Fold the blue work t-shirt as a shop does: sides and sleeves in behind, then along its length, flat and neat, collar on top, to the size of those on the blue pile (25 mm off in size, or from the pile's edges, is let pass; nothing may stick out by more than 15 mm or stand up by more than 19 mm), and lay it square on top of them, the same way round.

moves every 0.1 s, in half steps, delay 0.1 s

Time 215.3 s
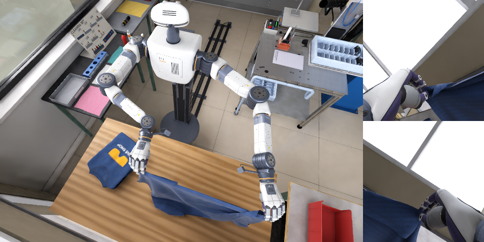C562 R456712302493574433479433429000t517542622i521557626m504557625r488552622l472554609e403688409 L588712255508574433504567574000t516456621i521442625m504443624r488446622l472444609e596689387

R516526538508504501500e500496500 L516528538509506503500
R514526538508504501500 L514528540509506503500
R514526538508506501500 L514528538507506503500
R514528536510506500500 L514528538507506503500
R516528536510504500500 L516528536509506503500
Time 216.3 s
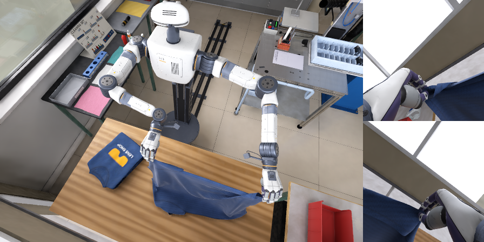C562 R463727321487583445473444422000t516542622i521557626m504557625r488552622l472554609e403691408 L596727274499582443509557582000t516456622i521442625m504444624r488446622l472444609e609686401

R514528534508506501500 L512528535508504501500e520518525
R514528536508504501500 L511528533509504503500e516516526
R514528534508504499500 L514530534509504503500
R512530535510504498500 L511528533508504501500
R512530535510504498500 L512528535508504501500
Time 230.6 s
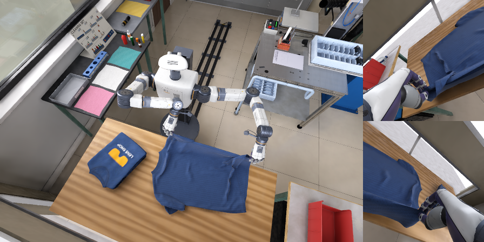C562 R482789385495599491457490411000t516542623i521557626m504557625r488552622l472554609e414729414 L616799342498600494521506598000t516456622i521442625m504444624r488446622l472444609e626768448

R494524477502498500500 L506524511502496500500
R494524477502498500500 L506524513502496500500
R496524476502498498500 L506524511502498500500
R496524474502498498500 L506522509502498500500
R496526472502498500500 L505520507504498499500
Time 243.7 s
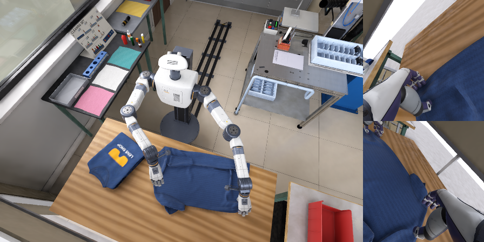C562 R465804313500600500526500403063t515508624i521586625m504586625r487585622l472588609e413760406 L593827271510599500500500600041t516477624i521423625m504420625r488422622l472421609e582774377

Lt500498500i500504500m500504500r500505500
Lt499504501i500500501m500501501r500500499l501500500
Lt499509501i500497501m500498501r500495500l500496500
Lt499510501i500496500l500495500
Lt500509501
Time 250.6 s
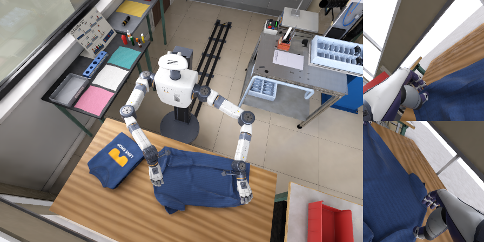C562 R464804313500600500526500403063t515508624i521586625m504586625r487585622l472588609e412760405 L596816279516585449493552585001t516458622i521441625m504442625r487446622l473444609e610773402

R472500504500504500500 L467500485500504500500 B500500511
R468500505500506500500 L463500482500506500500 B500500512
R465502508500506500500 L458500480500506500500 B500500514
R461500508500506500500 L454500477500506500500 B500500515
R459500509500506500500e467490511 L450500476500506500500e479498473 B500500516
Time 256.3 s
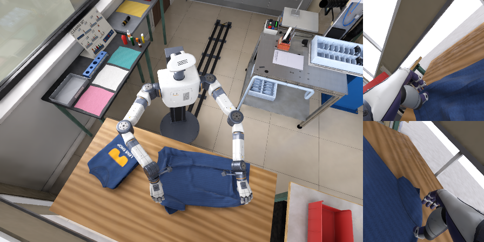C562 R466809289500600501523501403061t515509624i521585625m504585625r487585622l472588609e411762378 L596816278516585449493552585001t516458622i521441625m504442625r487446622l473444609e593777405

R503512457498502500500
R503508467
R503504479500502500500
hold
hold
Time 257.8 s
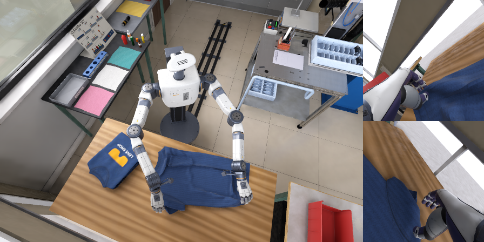C562 R467818276500600500518500402062t515508624i521585625m504585625r487585622l472588609e425768374 L596816279516585449493552585001t516458622i521441625m504442625r487446622l473444609e593776405

R502524500
R500522500
R498522500
R498520498
R500518500
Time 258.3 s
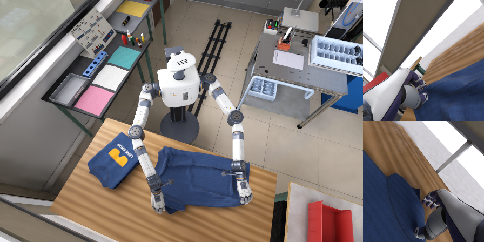C562 R467824276500600500518500402063t515508624i521586625m504586625r487585622l472588609e426771374 L596816279516585449493552585001t516458622i521441625m504442625r487446622l473444609e593776405

R500512500
R500508500
hold
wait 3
Rt500504500i500498500m500499500r500494500l500494500
Rt500509500i500495500m500498500
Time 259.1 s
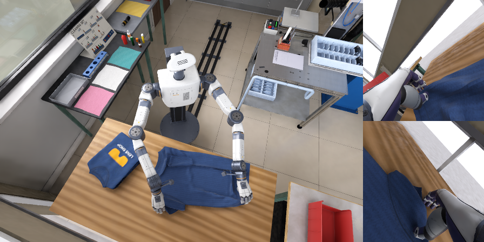C562 R467827276500600500518500402063t515508624i521586625m504586625r487585622l472588609e427772374 L596816279516585449493552585001t516458622i521441625m504442625r487446622l473444609e593776405

Rt500503500i500498500m500499500
Rt500508500i500496500m500497500r500497500l500498500
Rt500502500i500499500m500499500l500498500
Rt501508499i500495500m500497499r500498500l500498500
Rt500501500i500499500m500499500r500498500l500498500
Rt500506500i500496500m500498500r500498500l500498500
Rt500512499i500494500m500496500r500497500l500497500
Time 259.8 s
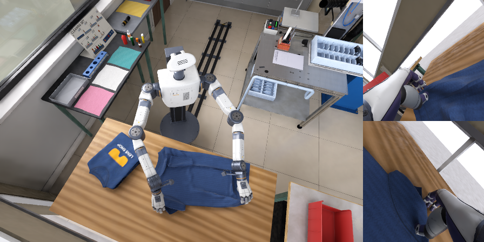C562 R467827276500600500518500402049t515516624i521579625m504582625r487578622l472580609e427772374 L596816279516585449493552585001t516458622i521441625m504442625r487446622l473444609e593776405

Rt501514498i500492499m500495499
Rt501516497i500492499m500494499r500496500l500497500
Rt500508498i500494499m500495499r500495500l500495500
Rt500504500m500496500r500495500l500495500
Rt500499501i500498500m500497500r500495500l500495500 Lt500489496
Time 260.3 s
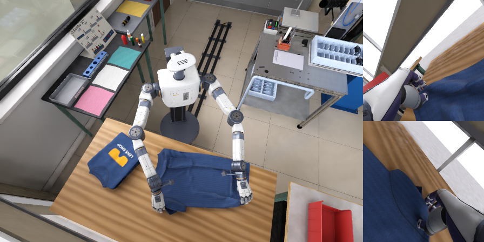C562 R467827276500600500518500402025t516532622i521569624m504575624r487572622l472575609e427773374 L596816279516585449493552585001t516458622i521441625m504442625r487446622l473444609e593776405

Rt500502500i500498500m500497500
Rt500501500m500497500r500497500l500497500
Rt500506499i500495500m500496500r500498500l500497500 Ll500501500
Rt500507499r500498500
Rt500509498i500495499m500496500r500498500l500498500
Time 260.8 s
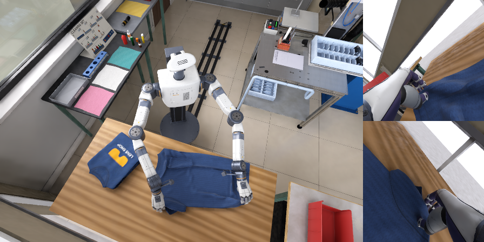C562 R467827276500600500518500402020t516533622i521565624m504570624r487567622l472569609e427773374 L596816279516585449493552585001t516458622i521441625m503442625r487446622l473444609e593776405

Rt500507498i500495499m500496500r500497500l500497500
Rt500507498i500495499m500496500r500496500l500496500
Rm500497500
Rt501505499i500496500m500497500r500497500l500497500
Ri500495499m500497499r500497500
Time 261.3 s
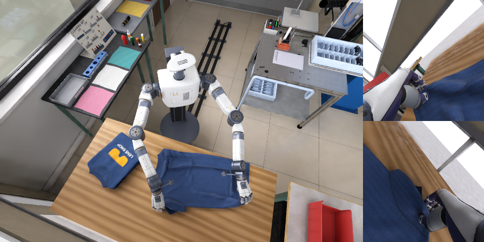C562 R467827276500600500518500402005t516542621i521560624m504564624r487562622l472564609e427773374 L596816279516585449493552585001t516458622i521441625m503442625r487446622l473445609e593776405

Rt500505499l500497500
Rt500506498i499494498m500497499r500497500
Rm500498500l500498500
hold
Rt501507497l500499500
Rt501507498m500498500
Rr500499500l500499500
Ri500493499
Rt500507497i500492498r500499500l500499500
Rt500508497m500498499r500499500l500499500
R500502500i500492497m500497499r500499500l500498500
Rr500499500
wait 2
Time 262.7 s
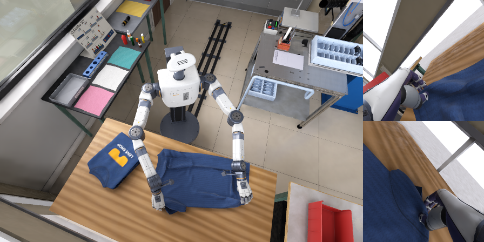C562 R467827276500600500518500402001t516542622i521559625m504559624r487555622l472557609e427773374 L596816279516585449493552585001t516458622i521441625m503442625r487446622l473445609e593776405

hold
R500498500
R500494502
R498488502498502500500 L502498500
R499482504t500509497e486482502 L502498500502502500500
R499474508 L502496502
R502468510498502498500r500499500 L502496502
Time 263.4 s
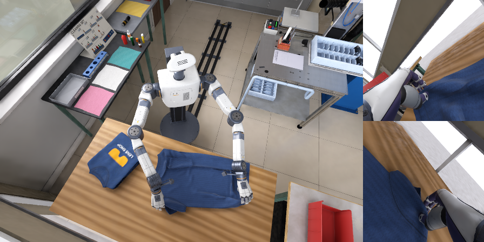C562 R467824277500600499517499401001t516542622i521559625m504559624r487555622l472557609e425771374 L596816279516585450494551585001t516458622i521441625m503442625r487446622l473445609e593776405

R500466512i499491497 L504494501500502500500
R498466514496502499500 L502496502502502500500
R501466516t500509496 L502496502502502500500
R501468516498502500500 L502496502502502502500
R501468516498502500500 L503496504502502502500
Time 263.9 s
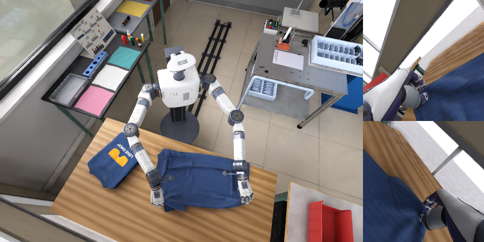C562 R467816280501600496515496401001t516543622i521559625m504559624r487555622l472557609e419766376 L597815279515586451495551586001t516458622i521441625m503442625r487446622l473445609e593775405

R501472518498502500500 L503498504502502500500
R501472520498502498500 L501498504502502500500
R501472522498504498500 L501496504502502502500
R502474524 L503496504504502501500
R502474526498504500500 L503496506
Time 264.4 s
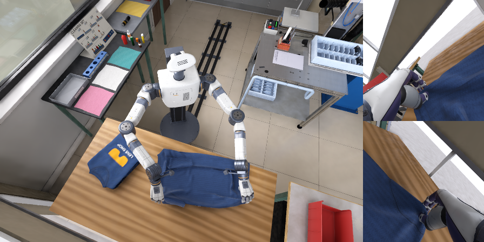C562 R467808285501600494513494401001t516543622i521559625m504559624r487555622l472557609e413762378 L597814280513587452496549587001t516458622i521441625m503442625r487446622l473445609e594774406

R502474528 L503496506504502501500
R503476530498504500500e478480512 L503496506
R503476532498504498500e478478512 L503496506
R503476532 L503498506502502502500
R503480534498502500500 L503498508504502501500
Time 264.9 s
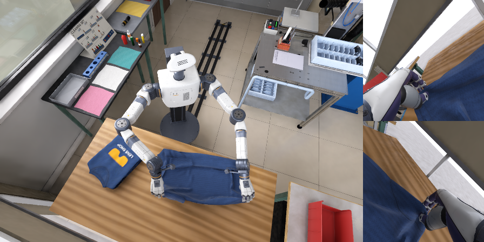C562 R468802292501600492509492401001t516543622i521559625m504559624r487555622l472557609e408758380 L598813281512588454497547588001t516458622i521441625m503442625r487446622l473445609e596773407

R505480534498502500500 L503496506
R505484530498502500500 L501496506504500499500
R504486524498502500500 L503498504
R501492516 L503498504502500502500
R500496510500502500500
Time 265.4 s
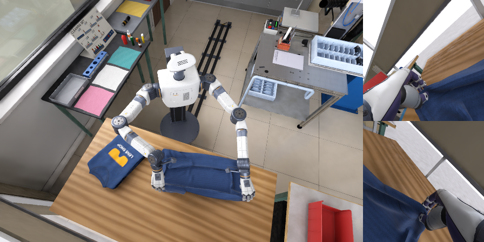C562 R469798300501599489508489401001t516543622i521559625m504559624r487555622l472557609e403756383 L598812283512589457497544590001t516458622i521441625m503442625r487446622l473445609e597772407

R501498506
hold
hold
hold
hold
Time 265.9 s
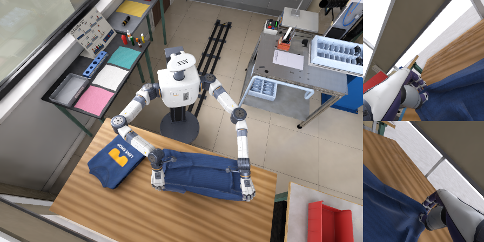C562 R469797301501599490507490401001t516543622i521559625m504559624r487555622l472557609e402755383 L599812283511590457497543590001t516458622i521441625m503442625r487446622l473445609e597772407

hold
hold
hold
hold
hold
hold
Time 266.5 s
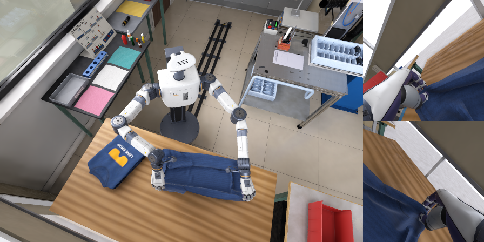C562 R469797301501599490507490401001t516543622i521559625m504559624r487555622l472557609e402755383 L599812283511590457497543590001t516458622i521441625m503442625r487446622l473445609e597772407

R501502504 L500500502
R501502508 L500502502
R500506514 L503502506
R501508518 L503504508
R502514524 L506506511
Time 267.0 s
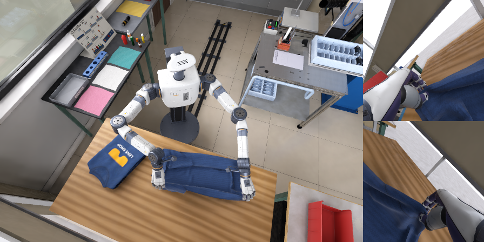C562 R469798303501599490507490401001t516543622i521559625m504559624r487555622l472557609e402755384 L599813284511590457497544590001t516458622i521441625m503442625r487446622l473445609e598772408

R502516528 L504506512
R502518528 L506508513
R502518528 L504508514
R502520528 L506510513
R504522528 L506510513
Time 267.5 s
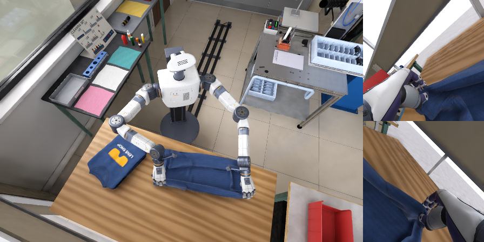C562 R470803309500599490507489401001t516543622i521559625m504559624r487555622l472557609e398757385 L600815287511590457497544590001t516458622i521441625m503442625r487446622l473445609e602772411

R506524525 L504510514
R504526526e494504503 L504510514
R504528524e494504503 L504510514
R504528524e494504503 L504512514
R504532526 L504512514
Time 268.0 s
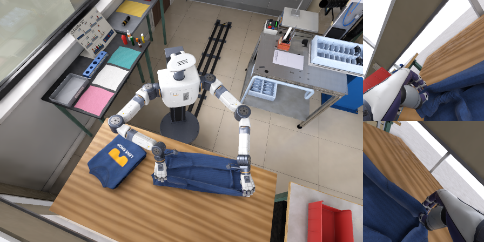C562 R471809316500599490507490401001t516543622i521559625m504559624r487555622l472557609e396759386 L601817290511590457497544590001t516458622i521441625m503442625r487446622l473445609e606773414

R504534524 L504514514
R505532521 L504514514
R505528517 L506512511
R504520514 L503508508
R501514508 L501506504
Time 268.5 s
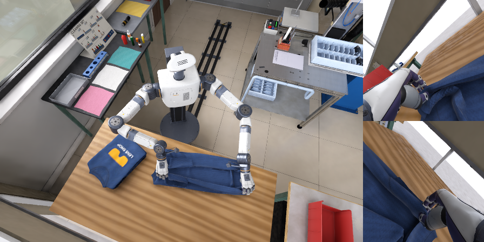C562 R472817321500599490507490401001t516543622i521559625m504559624r487555622l472557609e395762387 L602820293511590457497544590001t516458622i521441625m503442625r487446622l473445609e609775417

hold
hold
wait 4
R500500502
R501506504 L500502500
R501512508 L500504500502500500500
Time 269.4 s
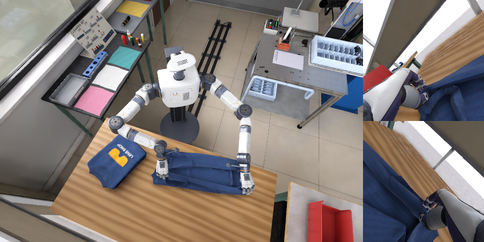C562 R472818322501599490507490401001t516543622i521559625m504559624r487555622l472557609e395763387 L602821294511590457497543590001t516458622i521441625m503442625r487446622l473445609e609776417

R501514508 L500506498504500499500
R501512508 L500504498504500499500
R499508508 L500502498504500499500
R499504508t501508497i500492497 L500502500504500501500
R501502506t500506498i500493498m501499500 Lt500493498i499507498m501503499r500499500l500499500
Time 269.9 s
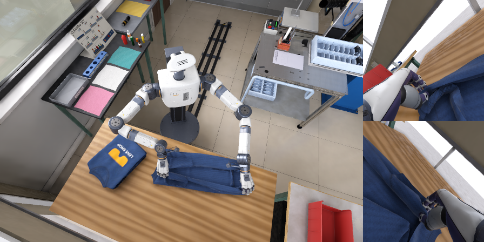C562 R473821324500599490507490401001t516543622i521559625m504559624r487555622l472557609e394764387 L602822293511591459497541591001t516458622i521441625m503442625r487446622l473445609e608775416

R501500506t500505498 Lt499503501i499501499m501499500r500495500l500494500
R501500506t500502499i500495498r500502500l500501500 L500498500502500500500t499509502i500498500m500497500r500493500l500494500
R501498506t499493502i500502500m500503501r500507500l500507500 Lt499512502i500495500m500494500r500491500l500493500
R501496506t499488502i500505500m500505501r500509500l500509500 L500496500t499511501i500494500l500493500
R501496506t499487502i500507501m500507501r500509500l500509500 L500498502i500495500m500495500r500495500l500493500
